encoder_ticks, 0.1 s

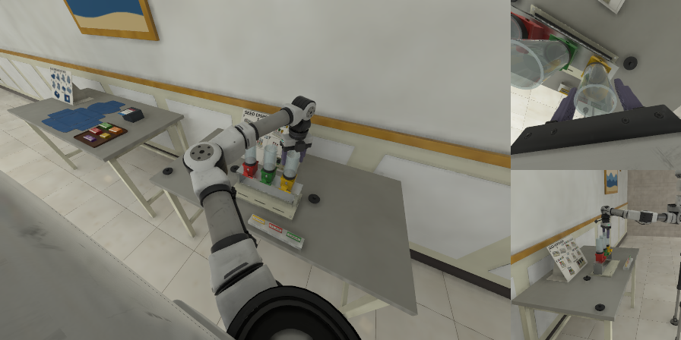R joints -58 96 85 84 85 96 111, 795 151 261, 0 1 -100, 66 -75 0, 66. Torso joints 676. Base. Head 27 44. Camera 243 38 722, 64 33 -69, 46 -89 0
1392,3141,3017,3009,3011,3135,3315,66,676,0,0,2048,2360,2544

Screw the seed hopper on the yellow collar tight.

1393,3143,3018,3007,3008,3135,2986,66,675,0,0,2048,2360,2544
